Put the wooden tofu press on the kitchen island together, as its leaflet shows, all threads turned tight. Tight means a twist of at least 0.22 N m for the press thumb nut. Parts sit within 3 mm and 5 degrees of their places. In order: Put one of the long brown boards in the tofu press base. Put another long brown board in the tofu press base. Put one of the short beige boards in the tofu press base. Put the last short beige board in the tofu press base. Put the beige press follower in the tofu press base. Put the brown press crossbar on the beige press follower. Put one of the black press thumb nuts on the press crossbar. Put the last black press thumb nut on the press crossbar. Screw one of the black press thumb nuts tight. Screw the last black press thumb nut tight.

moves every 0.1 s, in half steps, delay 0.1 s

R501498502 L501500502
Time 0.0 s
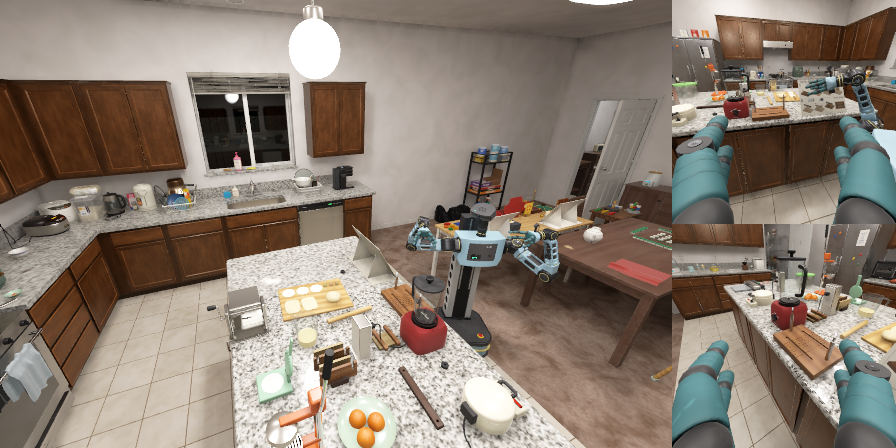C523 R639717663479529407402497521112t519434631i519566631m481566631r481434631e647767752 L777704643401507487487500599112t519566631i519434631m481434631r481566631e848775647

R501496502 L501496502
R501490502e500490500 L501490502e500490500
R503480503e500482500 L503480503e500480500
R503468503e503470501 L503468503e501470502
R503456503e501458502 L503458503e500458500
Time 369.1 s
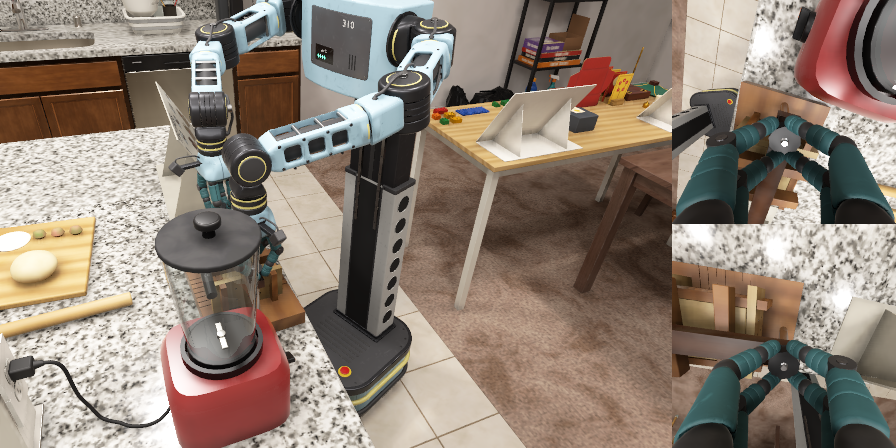C534 R447642473500600501442499581005t519489631i519510631m481511631r481489631e438576549 L473642422500600500426500433005t521508628i519487630m481495628r481507628e539573460

Rm500499500r500501500 Lt498490495i500523488m500515491r500484491
Rm500497499 Lm500514491
R501498504t499504499i499494498m500493497r500506498 L501494502500502500500t498491496i500522489m500513492r500485492
Rt499507498i499490496m500489495r500510496 Lt498492496i500521489
Li500521490m500512493r500486493
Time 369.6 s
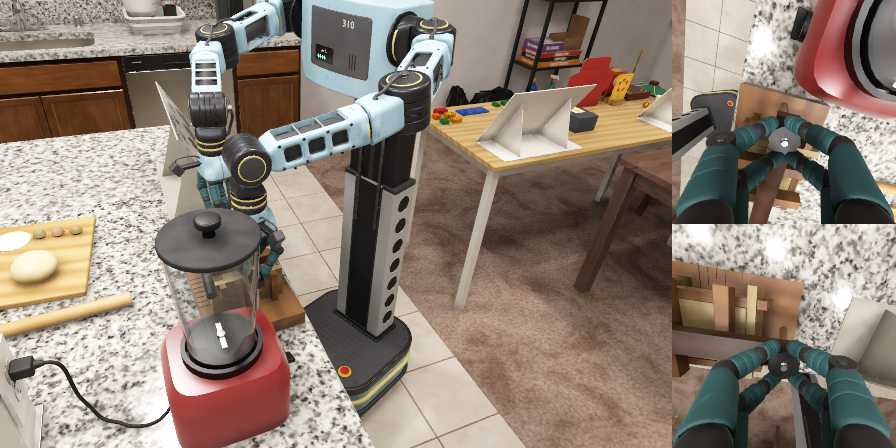C534 R447642473500600501442499581005t519489630i519510631m481511630r481490631e438577549 L473642422500600500424500434005t521508628i519487630m481495628r481507628e539573460

Rt500504499i500492497m500492497r500508497 Lt499492496i500521490
Rt500502500i500496499m500496499r500503499 Lt499495497i500517492m500508495r500490495
Rt500499500i500501500m500501500r500499500 Lt499504501i500505498m500496500r500502500
Rt500497500i500503500m500503500r500497500 Lt498513502i500493500m500485502r500513502
Rt500495500i500505500m500505500r500495500 Lt498515503i500491501m500482503r500515503
Rt499488500i500513500m500512500r500487500 Lt499514502i500491501m500482503r500516503
Rt499487500i500515500m500513500r500484500 Lt498507501m500490502
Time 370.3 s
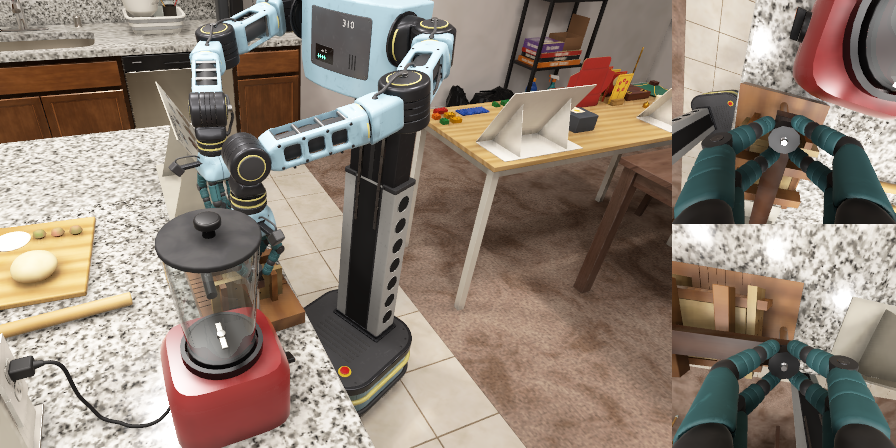C534 R447642473500600501442499581008t519487631i519511630m481513630r481489630e438577549 L473642422500600500424500435020t520518630i519482631m481485630r481516629e539573460

Rt499492500i500517501m500509500r500482501 Lt499501500i500498500m500497501r500504501
Rt500498500i500509500m500503500r500491500 Lr500499500
Ri500501500r500499500
Ri500497500m500499500r500503500 Lm500501500r500499500
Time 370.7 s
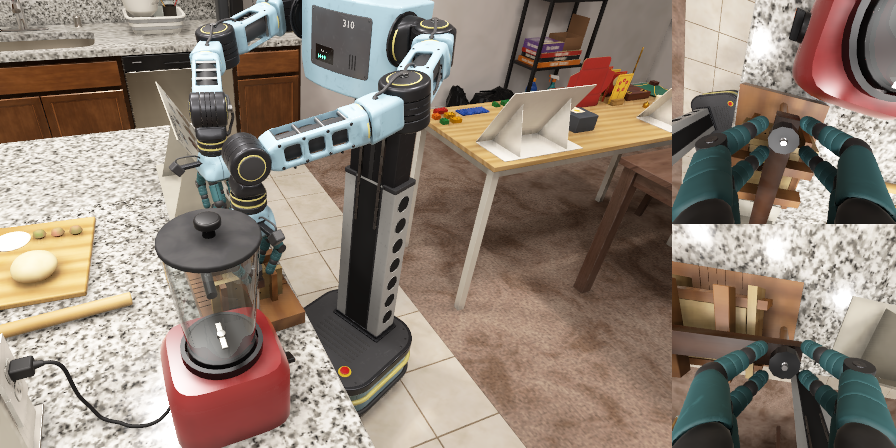C534 R447642473500600501442499582034t518476631i519526631m481524631r481473631e438576549 L473642421500600500424500435031t519524631i519477631m481476631r481524631e539573460

hold
hold
R500486504 L501486504
R500468506 L502468506
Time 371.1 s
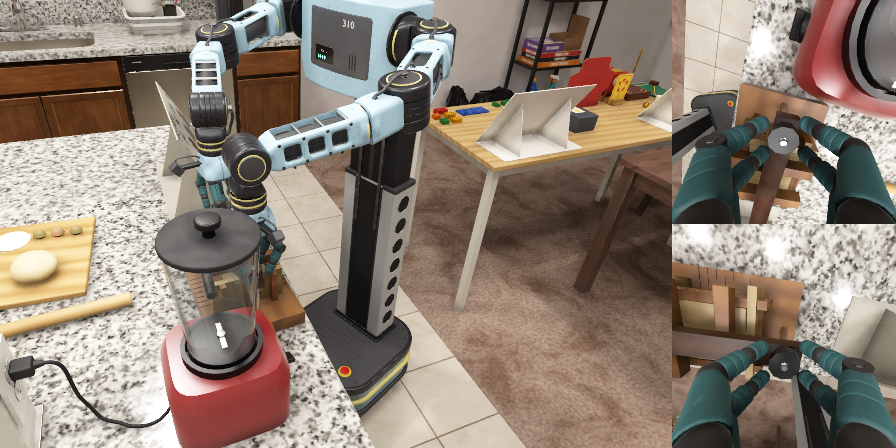C534 R447642473500600501443499582031t519477631i519524631m481524631r481476631e438576549 L473642421500600500424500435030t519523631i519477631m481477631r481523631e539573460

R502448510496496501500 L504448509499496503500
R504434516493492503500 L508434514496492506500
R505434524488486507500 L516432520492486512500
R506442534482478509500e446480539 L523440526489478517500
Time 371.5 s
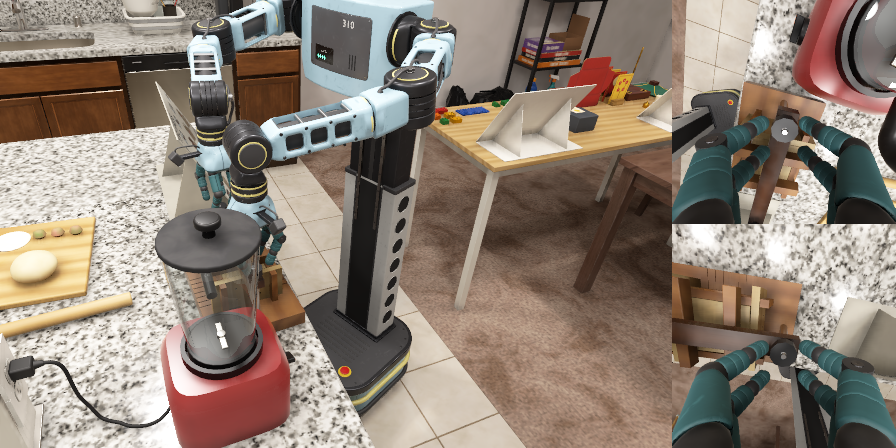C534 R447635474499600499441500581030t519477631i519523631m481524631r481476631e435573550 L473635422499600499425498434030t519523631i519477631m481477631r481523631e542570459

R508452544479472512500e441488552 L527452532487472522500e586474485
R510460550477468513500 L531460537486468525500
R511466551475466514500 L533466541486466526500
R509468552473466514500t500497500i500503500m500503500r500497500 L533468543486466526500t500502500i500498500m500498500r500502500
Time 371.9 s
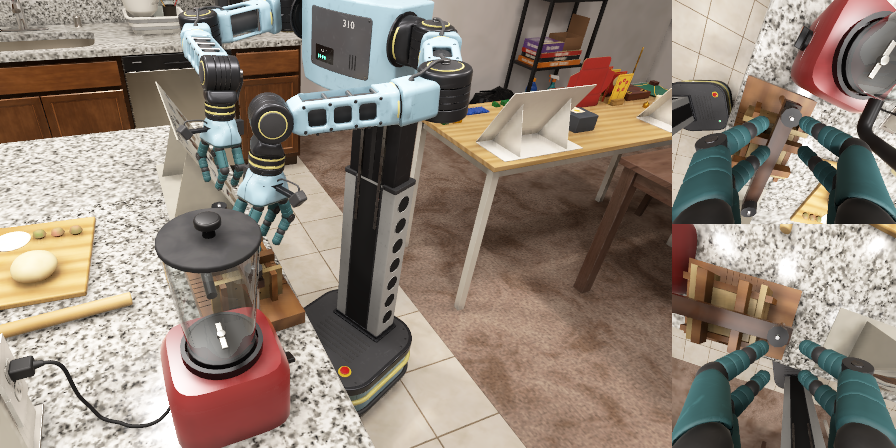C534 R449627479493599487430505571030t519477631i519523631m481524631r481476631e425570559 L477626426488599490436485425030t519523631i519477631m481477631r481523631e557566456

R509470552473464512500t500485500i500515500m500515500r500486500 L531468544486466526500t500514500i500486500m500486500r500514500
R511470551475466512500 L531470542485466527500t500515500i500485500m500486500r500514500
R510472550477466513500 L528470541486468525500i500488500r500512500
R509474546477470513500t500496500i500505500m500505500 L527472537488470524500
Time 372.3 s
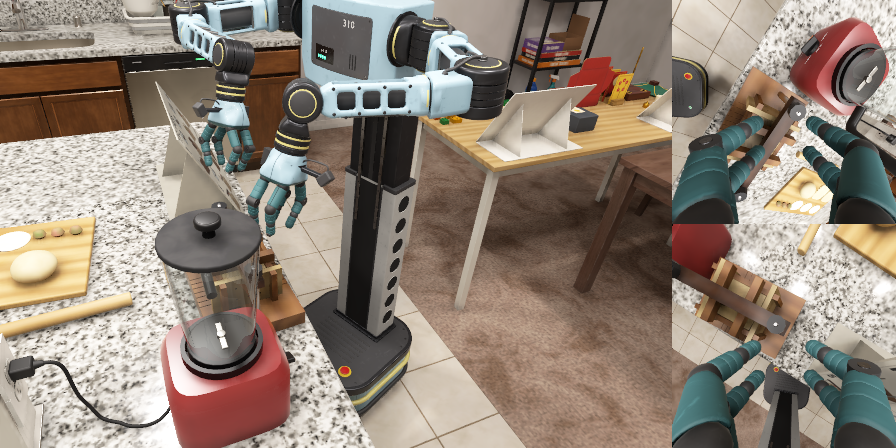C534 R450621487490595470417508555051t519466631i519533631m481533631r481467631e417568570 L482621432476595478455469416050t519534631i519468631m481468632r481532631e571564456

R507478540481474512500 L523476532488474519500t500501500
R506480534482478509500 L521480526491478516500
R506484528486482508500 L517484522492482514500
R504488522489484506500 L513488518493486511500
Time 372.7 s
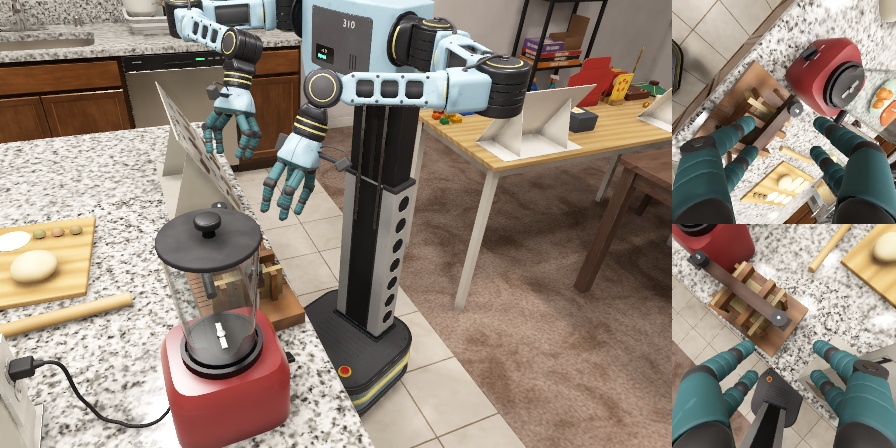C534 R451617493489590457409508540059t519462631i519538631m481538631r481463631e412567579 L486617437469589467474458413059t519538631i519462631m481463631r481538631e580564458

R504492516 L509492514497490508500
R502496510496494501500
hold
hold
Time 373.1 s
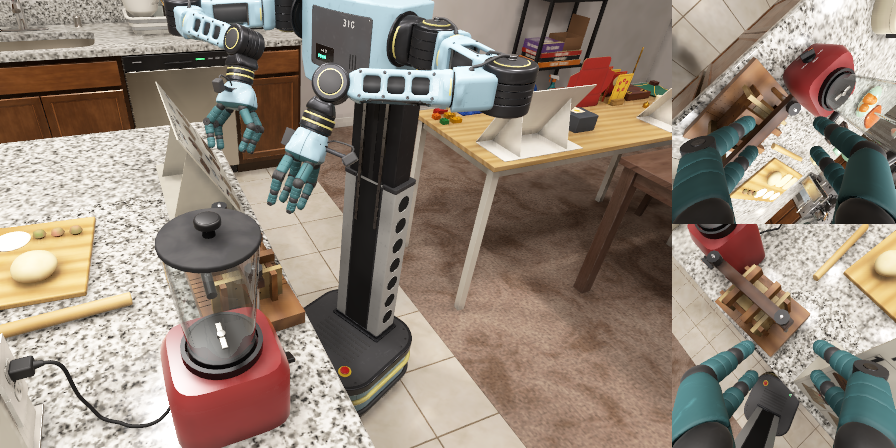C534 R452616496490587452406507533060t519462631i519538631m481538631r481463631e411567582 L488615439467586462482455413059t519538631i519462631m481463631r481538631e583565459

hold
hold
hold
L501498502
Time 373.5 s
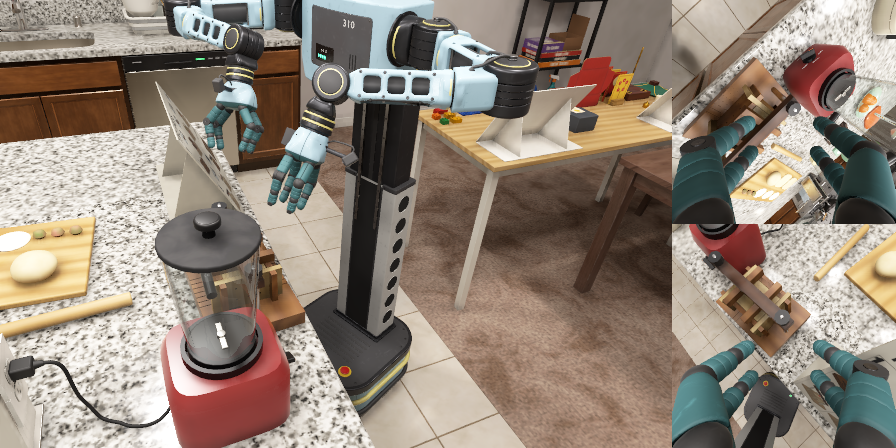C534 R452616496490587451406508533060t519462631i519538631m481538631r481463631e410567583 L488616439467587462482455412059t519538631i519462631m481463631r481538631e583565459

hold
hold
hold
hold
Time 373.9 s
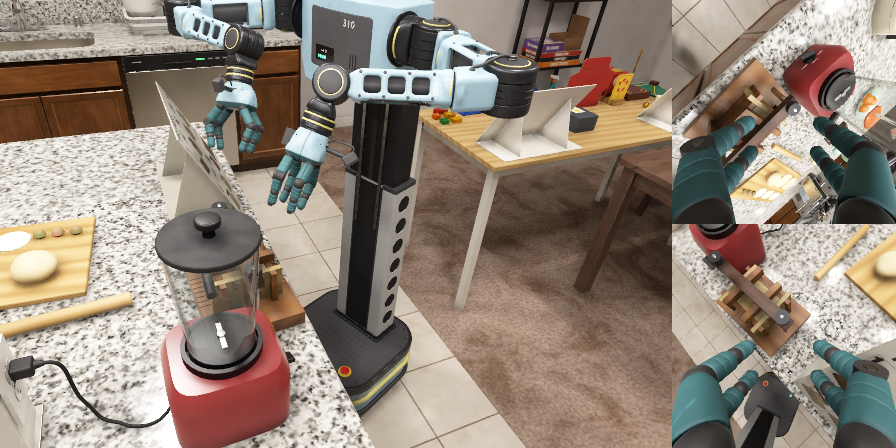C534 R452616496490587451406508533060t519462631i519538631m481538631r481463631e410567583 L488615439467587462482455412059t519538631i519462631m481463631r481538631e583565459

done
